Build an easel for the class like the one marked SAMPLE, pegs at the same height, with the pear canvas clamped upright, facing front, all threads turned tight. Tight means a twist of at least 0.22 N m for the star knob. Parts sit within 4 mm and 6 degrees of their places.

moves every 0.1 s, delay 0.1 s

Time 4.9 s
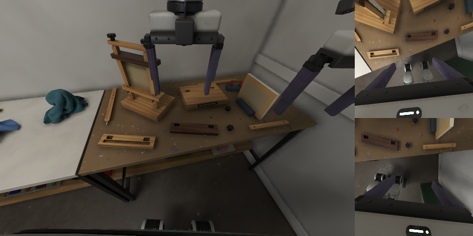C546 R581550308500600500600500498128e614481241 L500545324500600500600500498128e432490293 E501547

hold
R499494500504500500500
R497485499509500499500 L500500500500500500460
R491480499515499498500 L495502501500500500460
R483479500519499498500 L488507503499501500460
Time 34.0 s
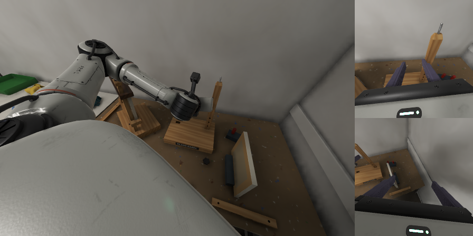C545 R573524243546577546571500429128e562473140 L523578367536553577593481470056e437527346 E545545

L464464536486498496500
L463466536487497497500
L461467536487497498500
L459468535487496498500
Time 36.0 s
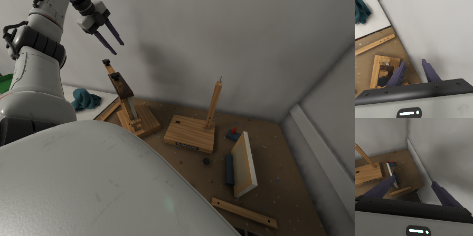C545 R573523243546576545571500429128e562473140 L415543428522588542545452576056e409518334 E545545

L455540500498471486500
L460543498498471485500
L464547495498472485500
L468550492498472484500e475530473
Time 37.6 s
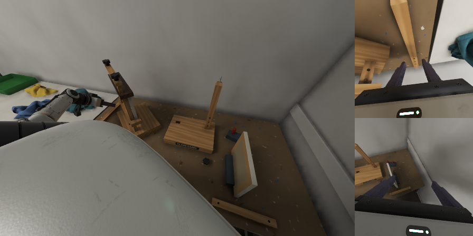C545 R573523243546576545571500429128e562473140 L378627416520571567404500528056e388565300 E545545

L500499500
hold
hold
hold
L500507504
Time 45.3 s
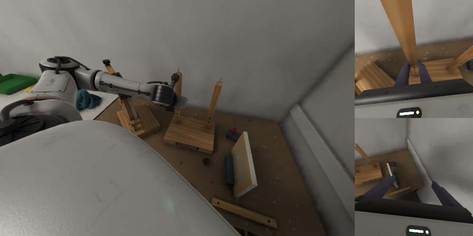C545 R573523243546576545571500429128e562473140 L498598378519571568596500474027e411535336 E545545

L500505500
L500505500
L500506500
L500506500
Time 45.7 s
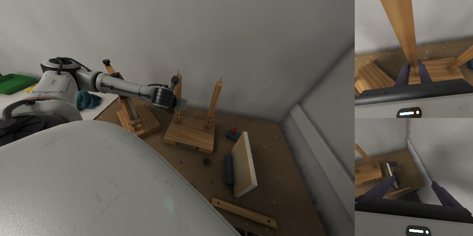C545 R573523243546576545571500429128e562473140 L498600378519571568596500474027e412536336 E545545

L501506500
L501505500
L500504500
L500500500
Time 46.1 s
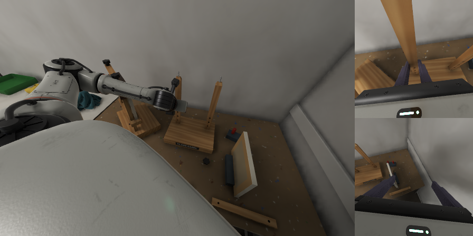C545 R573523243546576546571500429128e562473140 L498602378519570568596500474027e412536337 E545545

hold
hold
hold
hold
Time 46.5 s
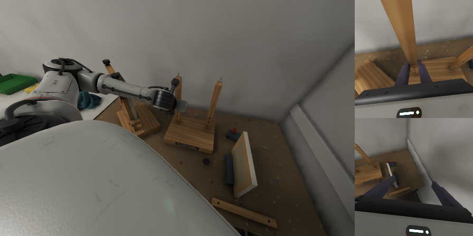C545 R573523243546576545571500429128e562473140 L498602378519570568596500474027e412536337 E545545

hold
E499500
E487500
E461500
E431500
E408500
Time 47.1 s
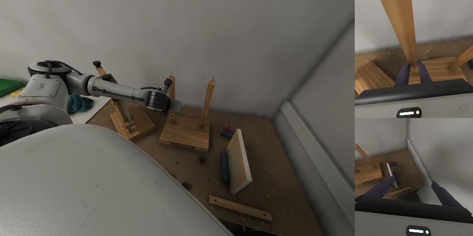C545 R572523250541576549577500436128e570473146 L484602377513571570598500482027e403536329 E540545

E405500
E423500
hold
hold
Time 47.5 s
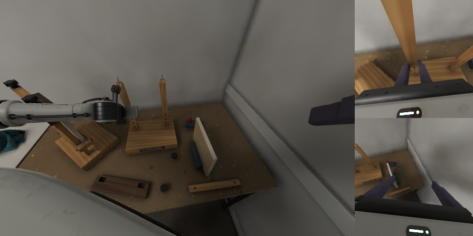C545 R559523276520576561595500468128e596473179 L432602362486570570598500520027e373536287 E518545

hold
hold
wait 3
L500500500500500500523
hold
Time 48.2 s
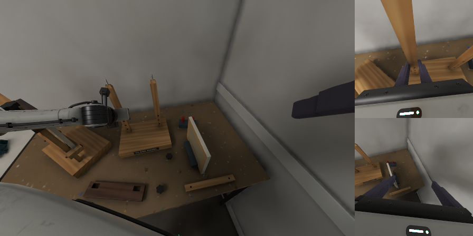C545 R557523279518576562596500472128e598473183 L426602359483570569597500524027e371536282 E516545

hold
hold
hold
hold
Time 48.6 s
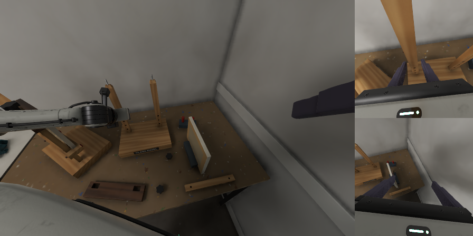C545 R557523279518576562596500472128e598473183 L426602359483570569597500524050e371536282 E516545

L501497497
L503488488
L505480480
L505477478
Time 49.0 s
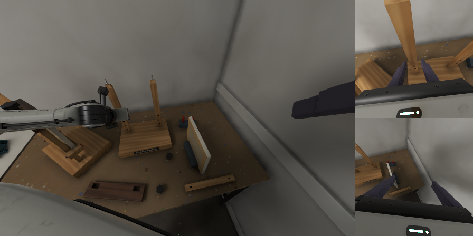C545 R557523279518577562596500472128e598473183 L427598356483571569597500524050e371536281 E516545

L506480482497501499497
L509483490491502498500
L514483496486504497500
L523479499483505496500
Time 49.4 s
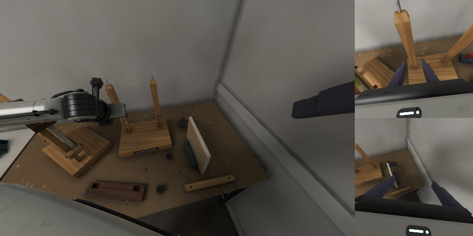C545 R557523279518576562596500472128e598473184 L430590349487577563598499522049e369534279 E516545

L532473500481506495497
L541468500479508494500
L550467500478510493500e534484540
L557470500478512492500e540482540
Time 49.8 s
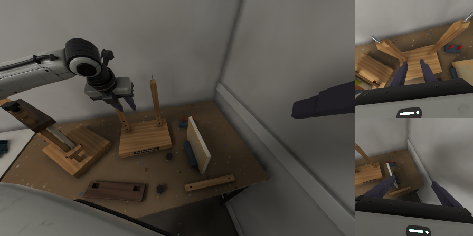C545 R557523279518576562596500472128e598473183 L445577350499592539599496511044e377529291 E516545

L561475501480512492500
L564481503484513492500
L565490506489514493500
L564501510495515495500
